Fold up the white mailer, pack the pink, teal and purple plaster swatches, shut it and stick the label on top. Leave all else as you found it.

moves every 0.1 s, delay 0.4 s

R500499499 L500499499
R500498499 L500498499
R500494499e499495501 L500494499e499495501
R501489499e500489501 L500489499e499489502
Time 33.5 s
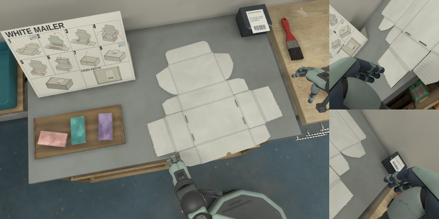C572 R613695332500600500465500594081t513490603i518589604m503590605r489590602e674648266 L512721264500600501536501407080t513510603i518411604m503411605r489410602e573641216

R501484498e500484501 L501484499e499484502
R501480498e499481501 L501480498e499481501
R500475499e497479500 L500476499e500479500
R500473499e496479500 L500473499e501479499
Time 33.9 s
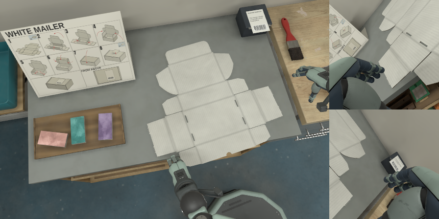C572 R613693332500600500465500593081t513490603i518589604m503590605r489590602e674647266 L512719264500600500536500407080t513510603i518411604m503411605r489410602e573640216

R500476499e498480500 L500476499e500480500
R500479499e499481501 L500480499e499480501
R500480499e499481501 L501481499e499481501
R500481499e499481501 L501481499e499481502
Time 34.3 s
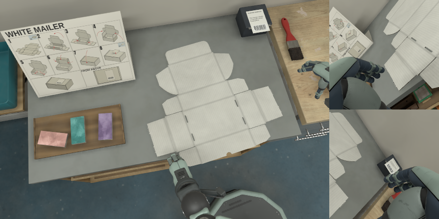C572 R613683332500600500465500594081t513490603i518589604m503590605r489590602e674639265 L512709264500600500536500407080t513510603i518411604m503411605r489410602e573632216

R501480498e499481501 L500480499e499481502
R501480498e499481501 L500480498e499481502
R500480499e499481501 L500479498e499481501
R500480499e499481502 L500480499e499481501
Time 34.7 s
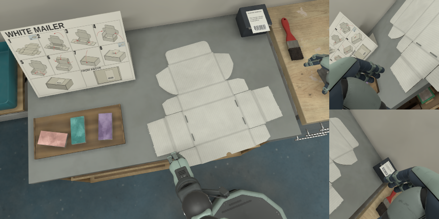C572 R613674332500600500465500594081t513490603i518589604m503590605r489590602e674629265 L512700264500600501536500407080t513510603i518411604m503411605r489410602e573623215

R500480499e499481501 L500480499e499481501
R500479499e498481501 L501480499e499481501
R500480499e499481501 L501481499e499481502
R501480498e499481501 L500480499e499480501
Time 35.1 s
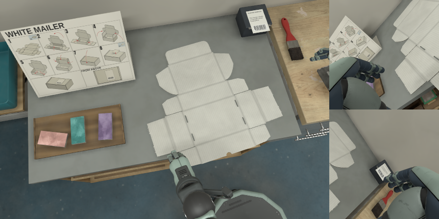C572 R613665332500600500465500594081t513490603i518589604m503590605r489590602e674621265 L512691264500600500536500407080t513510603i518411604m503411605r489410602e573614215

R501480498e499481501 L500480499e499481501
R500480499e499481501 L500480499e499481501
R500481499e499481502 L500481498e499481502
R500480499e499481502 L500480499e499480502
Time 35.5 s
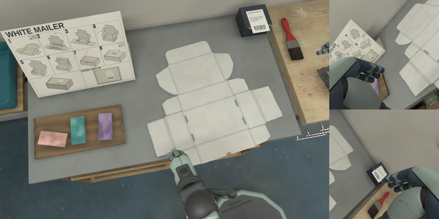C572 R613656332500600500465500594081t513490603i518589604m503590605r489590602e674612265 L512683264500600500536500407080t513510603i518411604m503411605r489410602e573605215

R500480499e499481501 L501480499e499481502
R501483499e500481502 L501483499e498481503
R501488498e501484503 L500488498e497484504
R500493498e500492502 L500493499e498491503
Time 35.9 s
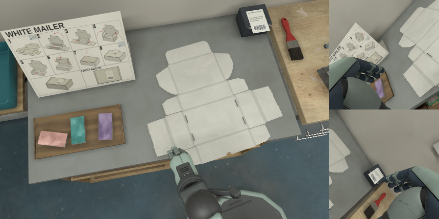C572 R613648332500600500465500594081t513490603i518589604m503590605r489590602e674603265 L512674264500600500536500407080t513510603i518411604m503411605r489410602e573596215

L500497499
R500499499
hold
hold
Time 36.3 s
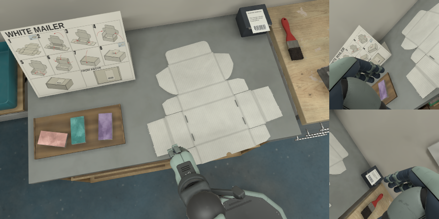C572 R613641332500600500465500594081t513490603i518589604m503590605r489590602e674595266 L512667264500600501536500407080t513510603i518411604m503411605r489410602e573588216

hold
Le496497495
Le492494488
Le491494488
hold
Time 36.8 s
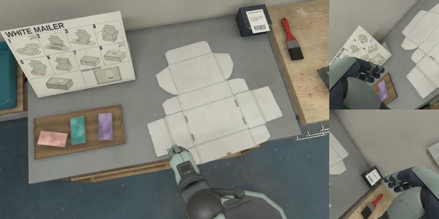C572 R613641332500600500465500594081t513490603i518589604m503590605r489590602e674594266 L512667264500600500536500407080t513510603i518411604m503411605r489410602e573587216

hold
hold
hold
B505505499
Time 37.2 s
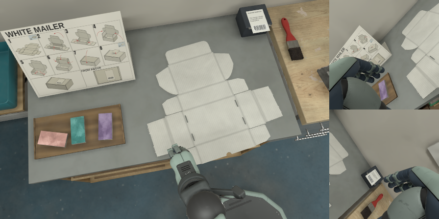C572 R613641332500600500465500594081t513490603i518589604m503590605r489590602e674594266 L512667264500600501536500407080t513510603i518411604m503411605r489410602e571585212

B515515496
B527526493
B535533491
B538537490
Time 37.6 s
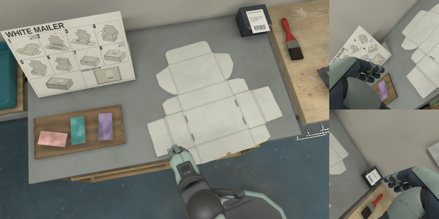C572 R613641332500600500465500594081t513490603i518589604m503590605r489590602e674594266 L512667264500600500536500407080t513510603i518411604m503411605r489410602e570585211

B537537490
B533532491
B525524493
B514513496
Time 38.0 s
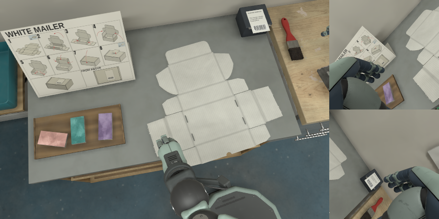C572 R604641338499600500466500594081t513490603i518589604m503590605r489590602e662594271 L501666271500600501535501406080t513510603i518411604m503411605r489410602e557585219

hold
hold
hold
hold
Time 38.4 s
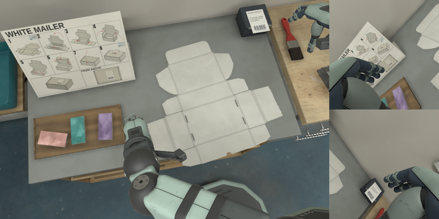C572 R587641348500600500469500595081t513490603i518589604m503590605r489590602e647594278 L482668284501600500532500405080t513510603i518411604m503411605r489410602e540585228

hold
hold
hold
hold
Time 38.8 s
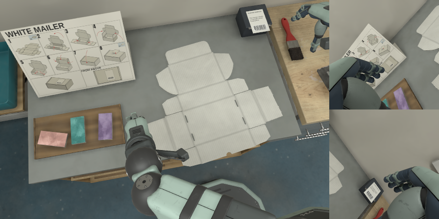C572 R589640347499600500469500595081t513490603i518589604m503590605r489590602e646594278 L484666284500600501532501405080t513510603i518411604m503411605r489410602e540585229

hold
hold
hold
Ri499500500m500490501r500495501
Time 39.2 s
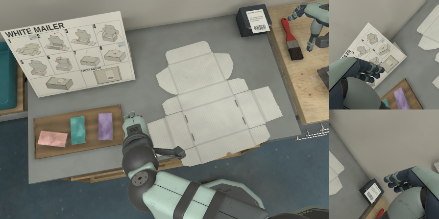C572 R587641349500600500469500595081t513490603i518589604m503590605r489590602e645594279 L483668285500600500532500405080t513510603i518411604m503411605r489410602e539585229

Ri497500500m500463490r500472498
Ri496500500m501450470r501448478
Ri496500500m502462462r502453460
R501499498m502482470r501473458
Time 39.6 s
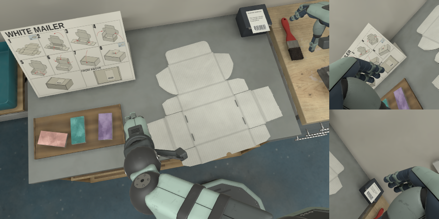C572 R588641348500600500469500595081t513490603i518589604m503590605r489590602e646594279 L483667284500600501532501405080t513510603i518411604m503411605r489410602e539585229

Rm501496486r501493476
Rm500498494
Rm500500496r500500495
R499508494501497501500t500503501i500499501m500500497 L505505502500504500500
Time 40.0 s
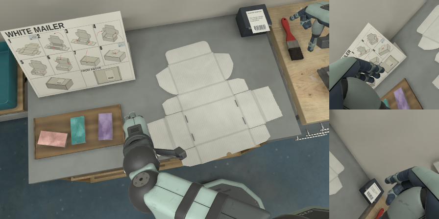C572 R588641348500600500469500595063t513490603i514589604m504541580r491540583e646594279 L483667285500600500532500405080t513510603i518411604m503411605r489410602e539585229

R498524483503490503500t500505502i500494502m500500498 L514517508500511500500
R498535474505484504500t500501500i500499500 L522525513500516500500
R497539472505483505500t500502500i500497500 L525528515500518500500
R497540472505483506500t500504500i500496499 L525528514501518500500
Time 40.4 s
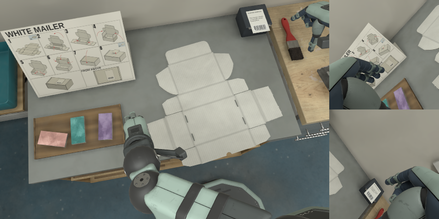C572 R588641348500600500469500595060t513489603i513588604m505537564r492533558e645594279 L483667285500600501532500405080t513510603i518411604m503411605r489410602e539585229

R496541472505483506500t500506498 L524528514501518500500
R495540471505483505500t500507496 L523528514500518499500
R495540471505483505500t500506494i500498494 L523528514500518499500
R496540472505483505500t500505494i500496493e523534511 L523528514501518500500
